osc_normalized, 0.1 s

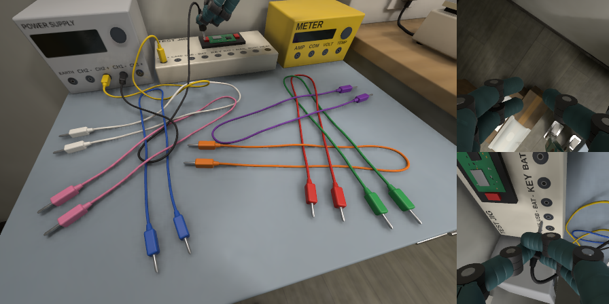R 600 -86 121, 32 55 -77, -95 15 -28, 0, tips 0 -6 143, 12 -3 141, -12 13 147. L 449 424 238, 14 31 -94, 53 -82 -19, 18, tips 0 18 146, 12 -18 147, -12 -17 147. Base. Head -15 52. Camera 181 -19 236, 59 -15 -79, -25 -97 0

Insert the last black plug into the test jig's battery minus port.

[0.001, -0.001, -0.048, 0.033, 0.005, 0.002, 1.00, 0.000, -0.019, 0.012, 0.000, 0.012, 0.006, 0.000, 0.012, 0.006, 0.000, 0.000, 0.000, 0.000, 0.000, 0.000, 0.71, 0.000, 0.000, 0.000, 0.000, 0.000, 0.000, 0.000, 0.000, 0.000, 0.000, 0.000, 0.000, 0.000, 0.000]
